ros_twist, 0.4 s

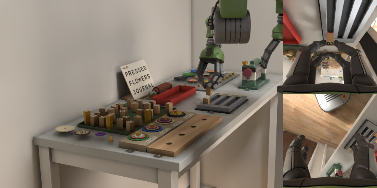R 341 -154 177, 0 0 -100, 34 94 0, 126, tips 18 -74 147, 18 74 147, -18 74 147, -18 -74 147. L 485 85 92, -28 30 -91, -73 -68 0, 15, tips 18 16 147, 18 -15 147, -18 -6 145, -18 6 145. Base. Camera -1139 847 497, 93 -28 -24, -30 -95 -3

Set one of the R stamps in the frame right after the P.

right_twist: {linear: {x: 0.000, y: 0.000, z: 0.000}, angular: {x: 0.00, y: 0.00, z: 0.00}}
right_gripper: {position: 0.126}
right_thumb: {thumb_x: 0.000, thumb_y: 0.000, thumb_z: 0.000}
right_index: {index_x: 0.000, index_y: 0.000, index_z: 0.000}
right_middle: {middle_x: 0.000, middle_y: 0.000, middle_z: 0.000}
right_ring: {ring_x: 0.000, ring_y: 0.000, ring_z: 0.000}
left_twist: {linear: {x: 0.000, y: 0.001, z: -0.058}, angular: {x: 0.00, y: 0.00, z: 0.02}}
left_gripper: {position: 0.000}
left_thumb: {thumb_x: 0.000, thumb_y: 0.000, thumb_z: 0.000}
left_index: {index_x: 0.000, index_y: 0.000, index_z: 0.000}
left_middle: {middle_x: 0.000, middle_y: 0.000, middle_z: 0.000}
left_ring: {ring_x: 0.000, ring_y: 0.000, ring_z: 0.000}
cmd_vel: {linear: {x: 0.000, y: 0.000}, angular: {z: 0.000}}
